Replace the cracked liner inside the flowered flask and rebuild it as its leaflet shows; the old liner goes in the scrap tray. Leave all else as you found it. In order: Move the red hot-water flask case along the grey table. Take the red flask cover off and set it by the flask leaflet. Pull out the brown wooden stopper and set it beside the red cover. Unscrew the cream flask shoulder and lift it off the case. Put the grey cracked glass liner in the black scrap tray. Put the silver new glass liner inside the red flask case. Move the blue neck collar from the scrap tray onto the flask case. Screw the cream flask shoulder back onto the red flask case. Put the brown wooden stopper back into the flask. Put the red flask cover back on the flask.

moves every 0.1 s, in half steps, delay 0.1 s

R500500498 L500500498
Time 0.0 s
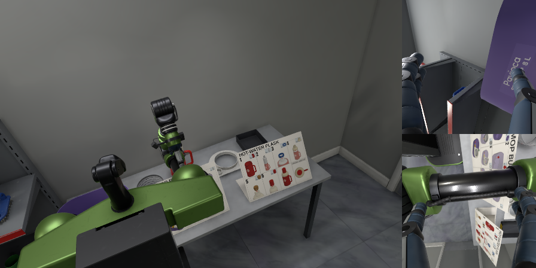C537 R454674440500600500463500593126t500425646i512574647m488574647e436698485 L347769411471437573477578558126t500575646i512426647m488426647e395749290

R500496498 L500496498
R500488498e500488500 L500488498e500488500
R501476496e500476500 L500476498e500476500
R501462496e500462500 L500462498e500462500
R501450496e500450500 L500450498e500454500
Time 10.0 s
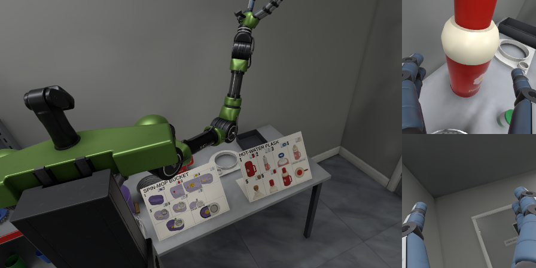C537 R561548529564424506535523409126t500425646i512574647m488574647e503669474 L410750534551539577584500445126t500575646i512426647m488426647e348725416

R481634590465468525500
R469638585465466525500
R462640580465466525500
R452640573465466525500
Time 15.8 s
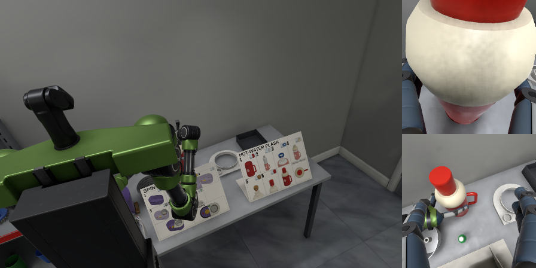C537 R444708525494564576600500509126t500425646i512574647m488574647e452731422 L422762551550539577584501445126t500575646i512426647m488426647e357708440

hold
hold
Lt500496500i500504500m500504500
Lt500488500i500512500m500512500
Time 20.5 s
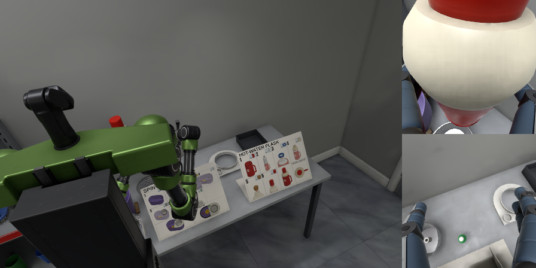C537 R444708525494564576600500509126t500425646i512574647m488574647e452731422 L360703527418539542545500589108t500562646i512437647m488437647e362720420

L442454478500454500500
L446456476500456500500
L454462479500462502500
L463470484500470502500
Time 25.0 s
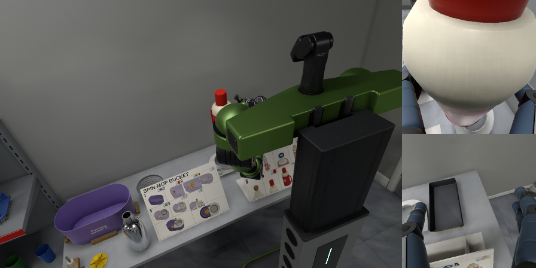C537 R607708562486564575598500518126t500425646i512574647m488574647e621731460 L511694551408539503504501600108t500562646i512437647m488437647e533714459

B494437505
B494438505
B495440505
B495443504
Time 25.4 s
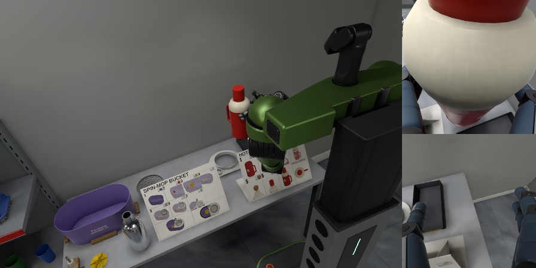C537 R634708570485564575598500520126t500425646i512574647m488574647e653731469 L538694557408539502502501600108t500562646i512437647m488437647e565714466

B495446504
B495448504
B496450504
Lt500460499i500531501 B496453504
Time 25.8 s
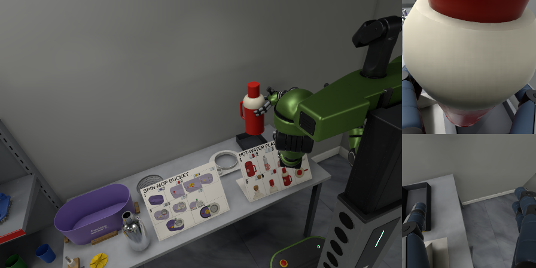C537 R654708576484564575598500521126t500425646i512574647m488574647e674731475 L558694562408539501501501600108t500562646i512437647m488437647e586714471

B496457503
B497461503
B497464503
B497467503
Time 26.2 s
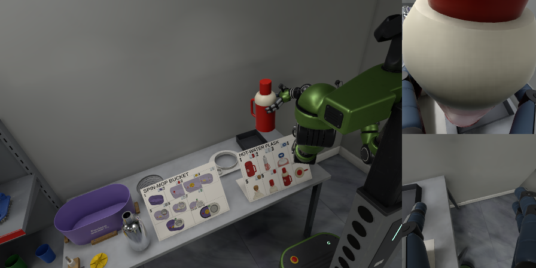C537 R667708581483564575598500522126t500425646i512574647m488574647e686731479 L572694565408539500500501600108t500562646i512437647m488436647e599714475

B497470502
B498474502
B498478501
B498483501
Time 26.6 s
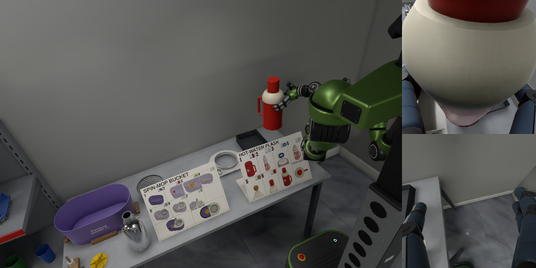C537 R678708584483564575597500523126t500425646i512574647m488574647e699731483 L583694568408539499500501600108t500562646i512437647m488436647e611714478

B499487501
B499490501
B499494501
B500496501
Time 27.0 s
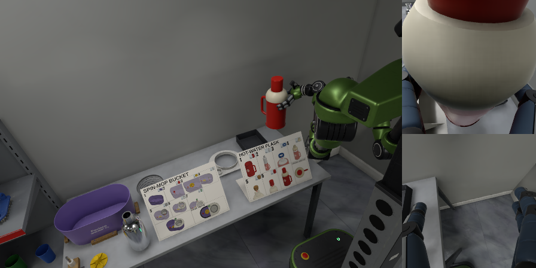C537 R683708586483564575597500523126t500425646i512574647m488574647e705731485 L588695569408539499499501600108t500562646i512437647m488436647e617714480

B501491503
B502480507
B503467512
B505456516
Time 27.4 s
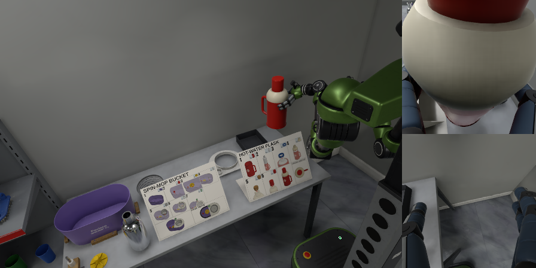C537 R684707588482564575597499524126t500425646i512574647m488574647e708731487 L589695570408540498498501600108t500562646i512437647m488436647e620714481

B506448519
B506444521
B506443521
B505447520
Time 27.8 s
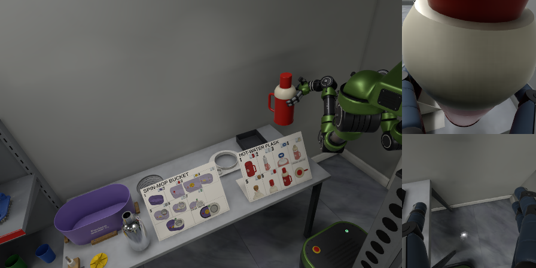C537 R697708601477564573596500530126t500425646i512574647m488574647e723731500 L603694578408539493492501600108t500562646i512437647m488436647e636714489

B505453518
B504462514
B503473510
B501486505
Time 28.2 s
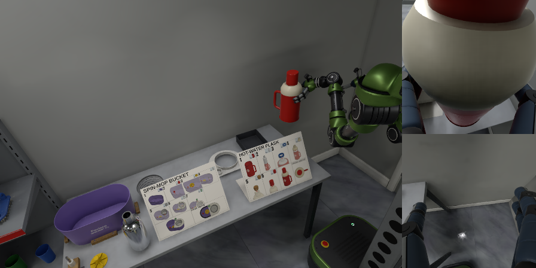C537 R706708612474564572594500535126t500425646i512574647m488574647e739731514 L613694584409539488487501599108t500562646i512437647m488436647e653715498

hold
hold
hold
hold
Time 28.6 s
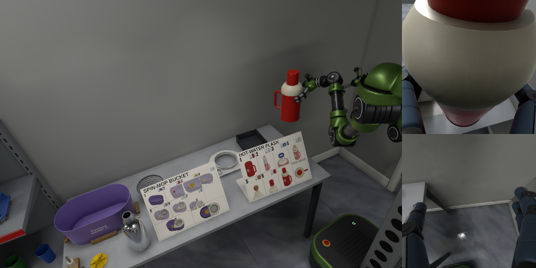C537 R705707611474564572594499535126t500425646i512574647m488574647e740731515 L612694583409539488487501599108t500562646i512437647m488436647e653715498

hold
hold
hold
hold
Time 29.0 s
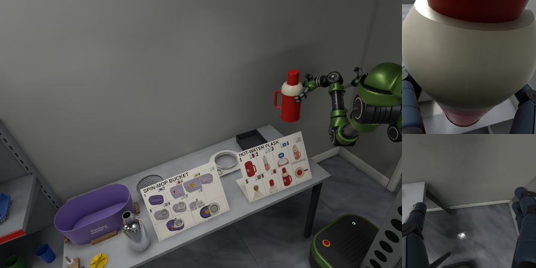C537 R706708612473564572594500535126t500425646i512574647m488574647e740731515 L614694584409539488487501599108t500562646i512437647m488436647e654714499

hold
hold
hold
hold
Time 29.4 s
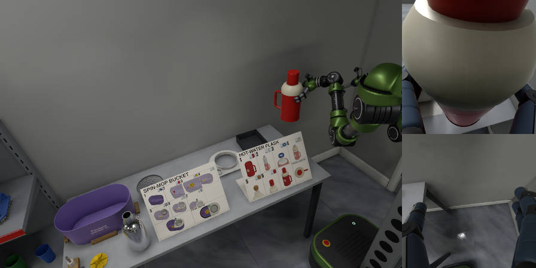C537 R705708612474564572594500535126t500425646i512574647m488574647e740731515 L613694584409539488487501599108t500562646i512437647m488436647e654714499

L502518494500508500500
L501544492500516500500
L500582489500526500500
L499606487500534500500
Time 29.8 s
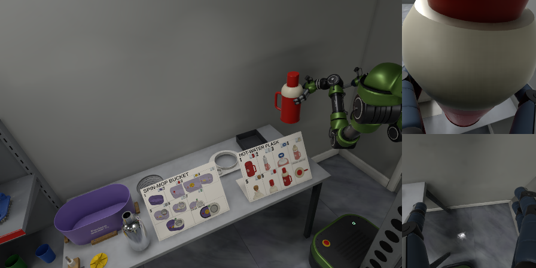C537 R706708612473564572594500535126t500425646i512574647m488574647e740731515 L614699584408539493492501600108t500562646i512437647m488436647e653716496

L499624487500540500500
L500630485500542500500
L500632485502542501500
L501632486502544501500
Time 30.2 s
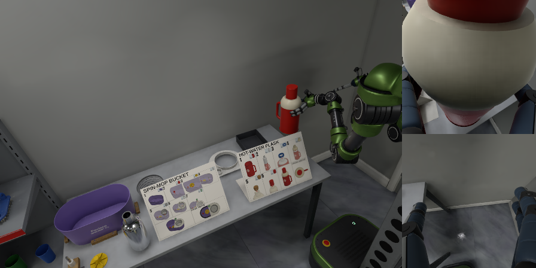C537 R705708612473564572594500535126t500425646i512574647m488574647e740731515 L613720583409539513515501599108t500562646i512437647m488436647e650725479

L501632487500544500500
L501632487500542500500
L500626489500534500500
L500616489500526500500
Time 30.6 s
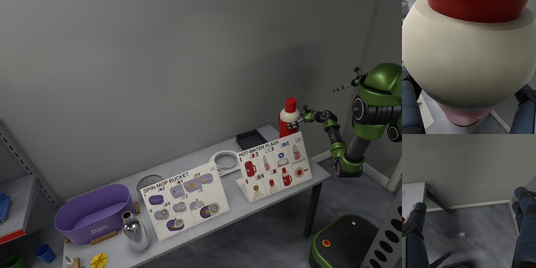C537 R705708612473564572594500535126t500425646i512574647m488574647e740731515 L614743582415539535539501592108t500561646i512437647m488436647e646731462

L500594494
L501572496
L501546498
L501528498
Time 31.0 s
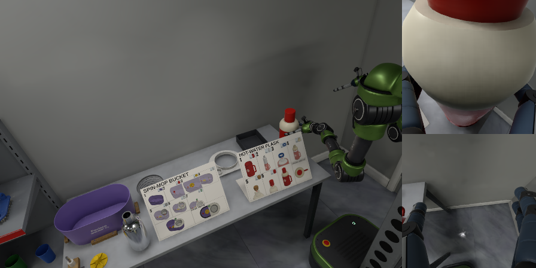C537 R705708612474564572594500535126t500425646i512574647m488574647e740731515 L613760581418539542546501589108t500561646i512437647m488436647e645732456

L501512496
hold
hold
hold
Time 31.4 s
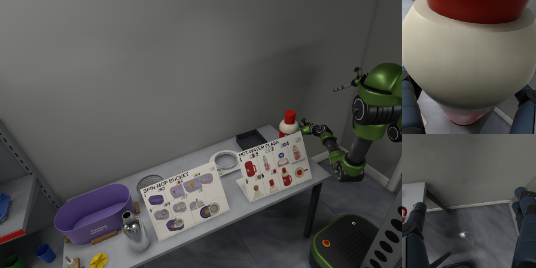C537 R706708612474564572594500535126t500425646i512574647m488574647e740731515 L614762581418539543547501588108t500561646i512436647m488436647e645731456

hold
L501496498500500500500
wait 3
L499502497t500476502i500519502m500520502
L499502497500498500500t500496501i500503501m500503501
Lt500501500i500499500m500499500
R497500497 Lt500502500i500498500m500498500
